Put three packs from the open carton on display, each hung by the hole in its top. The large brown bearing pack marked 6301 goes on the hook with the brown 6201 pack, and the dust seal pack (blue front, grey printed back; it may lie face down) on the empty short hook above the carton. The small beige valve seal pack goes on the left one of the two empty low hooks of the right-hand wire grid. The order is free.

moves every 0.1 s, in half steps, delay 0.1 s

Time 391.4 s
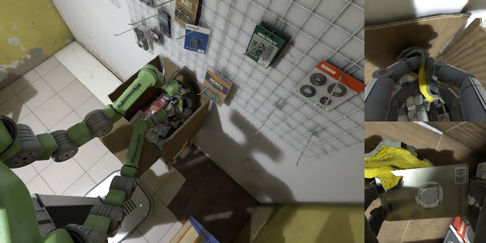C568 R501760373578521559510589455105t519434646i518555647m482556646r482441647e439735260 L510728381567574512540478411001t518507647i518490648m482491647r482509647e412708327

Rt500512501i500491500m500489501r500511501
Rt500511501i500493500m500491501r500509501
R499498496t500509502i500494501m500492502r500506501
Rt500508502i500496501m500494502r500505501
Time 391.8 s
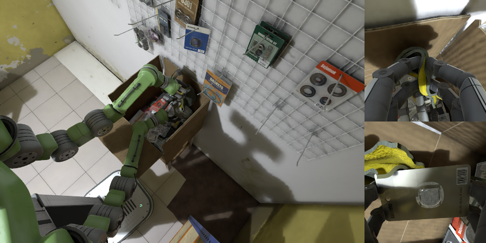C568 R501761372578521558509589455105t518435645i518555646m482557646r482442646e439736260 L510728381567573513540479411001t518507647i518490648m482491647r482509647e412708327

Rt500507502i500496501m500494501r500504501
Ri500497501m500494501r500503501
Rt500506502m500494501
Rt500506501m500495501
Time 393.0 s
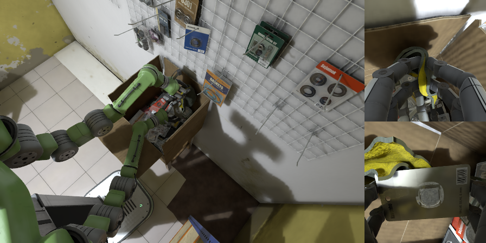C568 R501761372578521558509589456107t518434645i518557646m482559646r482441646e439736260 L510728381567573513540479411001t518507647i518490648m482491647r482509647e412708327

hold
hold
hold
hold
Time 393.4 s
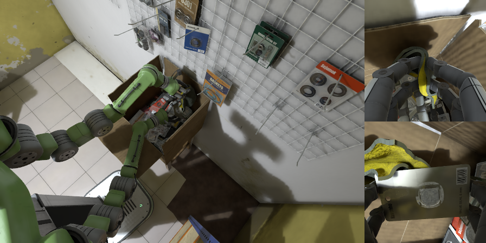C568 R501761372578521558509589456107t518434645i518557646m482559646r482441646e439736260 L510728381567573513540479411001t518507647i518490648m482491647r482509647e412708327

hold
hold
hold
hold
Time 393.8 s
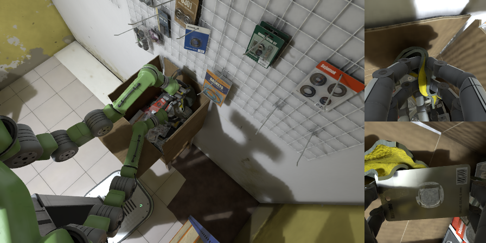C568 R501761372578521558509589456107t518434645i518557646m482559646r482441646e439736260 L510728381567573513540479411001t518507647i518490648m482491647r482509647e412708327

hold
hold
hold
hold
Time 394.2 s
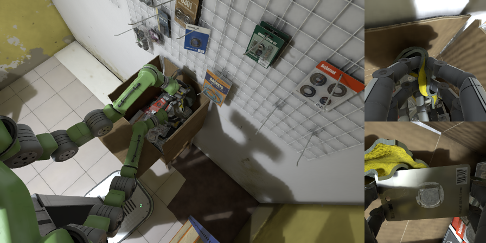C568 R501761372578521558509589456107t518434645i518557646m482559646r482441646e439736260 L510728381567573513540479411001t518507647i518490648m482491647r482509647e412708327

hold
hold
hold
hold
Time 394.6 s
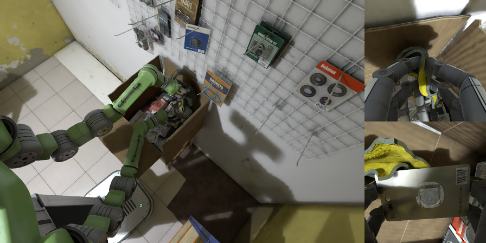C568 R501761372578521558509589456107t518434645i518557646m482559646r482441646e439736260 L510728381567573513540479411001t518507647i518490648m482491647r482509647e412708327

hold
hold
hold
hold
R501498502t500504501i500498500 L502498491
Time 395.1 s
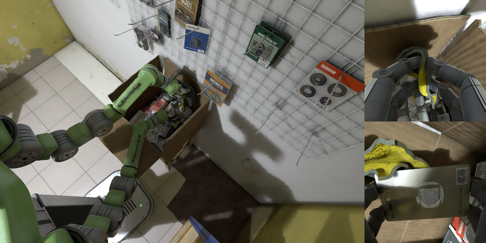C568 R501761372578521558509589456107t518434645i518557646m482559646r482441646e439736260 L510728381567573513540479411001t518507647i518490648m482491647r482509647e412708327

R500496506t500502500i500499500m500498500r500501500 L507500486
R500494506t500500499i500499500m500500501r500500501 L508500481
R498494509t500501500i500499500m500499500r500501500 L509502479
R498496509t500501500m500499500r500501500 L509500479
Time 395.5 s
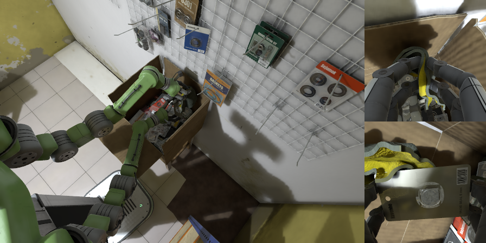C568 R501760374578521558509589456108t518433645i518558646m482560646r482440646e439735261 L511728379567573513541479411001t518507647i518490648m482491647r482509647e412708326

R498498509t500501501 L509500481
R498498507 L510498483
R498496509 L511498480
R498498507m500498501 L511498480
